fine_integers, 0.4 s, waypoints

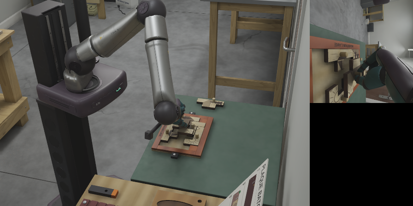R 454 95 61, 27 59 -76, -87 48 7, 1, tips 15 34 124, 16 56 126, 7 44 67, -10 41 60, -21 40 54. Base. Camera 1142 -951 982, -51 66 -55, 81 59 -5
45448,9518,6062,-12480,21803,5408,133,1526,3379,12446,1615,5617,12625,660,4408,6705,-972,4124,5976,-2135,4026,5402,0,0,0

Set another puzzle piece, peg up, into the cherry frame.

45330,9480,5125,-12594,21766,5439,0,1601,4149,12263,1698,4897,12380,657,4405,6691,-982,4142,5962,-2100,4025,5391,-1,-2,0
